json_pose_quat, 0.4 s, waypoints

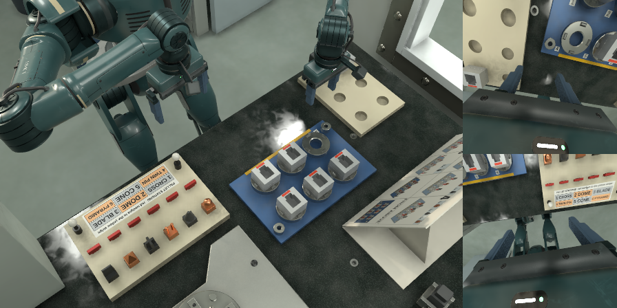R 333 -117 256, 0 0 -100, 0 -100 0, 110. L 453 224 110, 0 0 -100, -8 -100 0, 66. Base. Camera 904 -462 1085, -41 34 -85, 67 74 -2
{"right": {"position": [0.333, -0.117, 0.256], "rotation": [0.001, -1.000, 0.001, 0.000], "gripper": 0.110}, "left": {"position": [0.453, 0.224, 0.110], "rotation": [0.001, -0.999, 0.039, -0.001], "gripper": 0.066}, "base": [0.000, 0.000, 0.000]}

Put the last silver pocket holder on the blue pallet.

{"right": {"rotation": [0.000, -1.000, 0.001, 0.000]}, "left": {"position": [0.398, 0.364, 0.108], "rotation": [0.003, -0.999, 0.039, 0.001]}}
